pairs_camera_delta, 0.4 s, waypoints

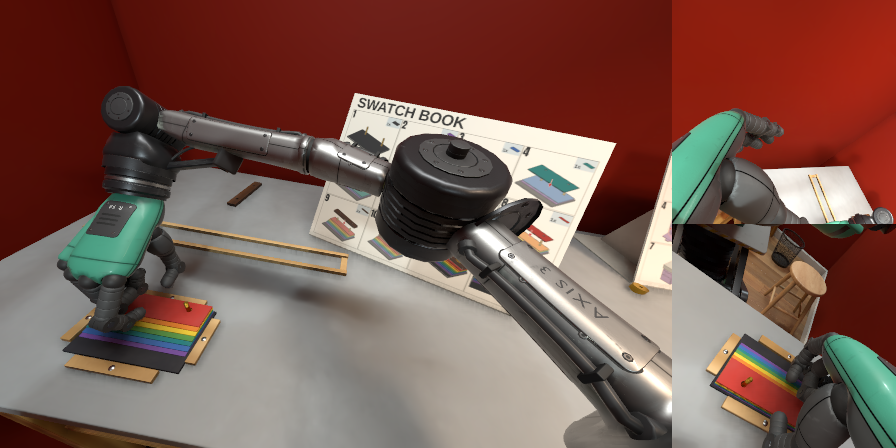R -233 101 290, -8 82 57, -12 56 -82, 19, tips 17 23 107, 17 71 108, 6 43 74, -10 40 65, -22 39 59. L -322 -24 -182, 16 -21 97, 98 12 -13, 96, tips 15 12 123, 21 -106 124, 4 -106 125, -13 -107 122, -28 -104 102. Base. Head -20 14. Camera 305, 13 -81 -57

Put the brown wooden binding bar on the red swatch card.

R: position x=+5 y=-73 z=+34 rotation rx=-0.3 ry=+9.6 rz=+14.4 grip=-7 thumb thumb_x=+1 thumb_y=+5 thumb_z=-2 index index_x=+1 index_y=-6 index_z=-2 middle middle_x=+0 middle_y=+0 middle_z=-1 ring ring_x=+0 ring_y=+0 ring_z=-1 little little_x=+0 little_y=+0 little_z=-2 | L: position x=+0 y=+0 z=+0 | base forward=+0 left=+0 turn_left=+0.0 | head pan=+0.2 tilt=+0.0
